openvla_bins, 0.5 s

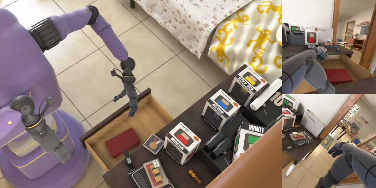R -284 181 1127, -1 48 88, 64 68 -37, 83, tips 17 -11 104, 26 92 107, 7 92 107. L -84 62 1536, -45 85 27, -68 -52 52, 83, tips 17 18 100, 26 -99 103, 7 -99 103. Camera 2162, 1 -48 -87

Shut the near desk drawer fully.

128 128 128 128 128 128 255 128 128 128 128 128 128 128 128 128 85 86 191 107 114 90 255 128 128 128 128 128 128 128 128 128
